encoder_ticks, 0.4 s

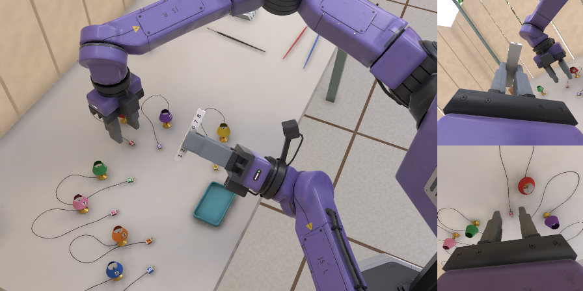R joints -58 127 -134 70 84 97 37, 575 -447 41, 0 0 -100, -85 -53 0, 36. L joints 67 -6 91 91 -65 73 29, 480 -262 182, 76 -54 37, -16 -70 -70, 19. Torso joints 591. Camera 590 196 774, -20 -58 -79, -94 33 -1
1394,3491,520,2850,3003,3153,2463,36,2815,1979,3081,3087,1306,2879,2374,19,591

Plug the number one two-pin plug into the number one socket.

1394,3491,520,2850,3003,3153,2464,36,2721,1975,3120,3093,1385,2866,2557,0,591
